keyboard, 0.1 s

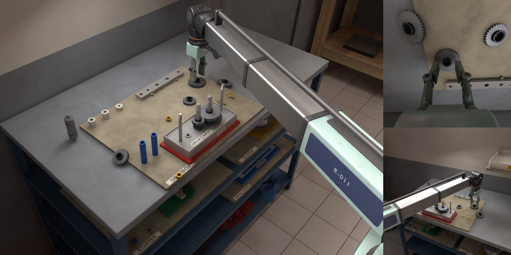R 30 770 1176, 0 100 0, -67 0 -75, 36. Base. Camera 826, 1 66 75, 100 -1 0

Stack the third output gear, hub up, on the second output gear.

> f3
